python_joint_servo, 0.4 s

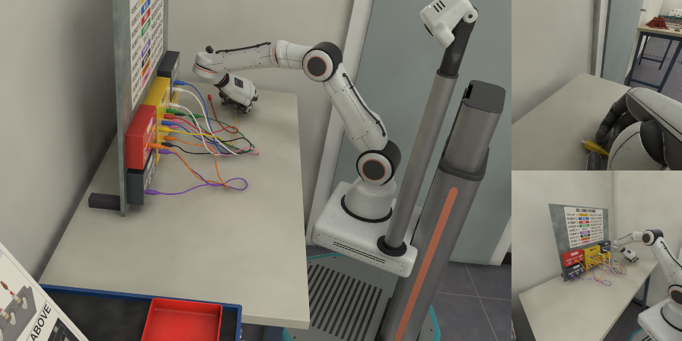R joints 2 36 77 -76 108 130, 659 -210 4, 27 -41 -87, -84 -54 0, 7, tips 25 46 155, 25 88 157, 8 61 105, -14 57 94, -30 55 85. Torso joints 310. Base. Camera -102 1474 918, 30 -78 -55, -90 -42 11
arm.servo_j([0.027, 0.623, 1.344, -1.327, 1.891, 2.273])
arm.gripper.move(0.007)
arm.move_thumb(0.025, 0.046, 0.155)
arm.move_index(0.025, 0.088, 0.157)
arm.move_middle(0.008, 0.061, 0.105)
arm.move_ring(-0.014, 0.057, 0.094)
arm.move_little(-0.030, 0.055, 0.085)
torso.move(0.310)
base.move(0.000, 0.000, 0.000)

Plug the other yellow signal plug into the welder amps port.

arm.servo_j([0.028, 0.630, 1.350, -1.319, 1.874, 2.289])
arm.move_index(0.025, 0.088, 0.156)
arm.move_middle(0.008, 0.062, 0.105)
arm.move_ring(-0.014, 0.057, 0.093)
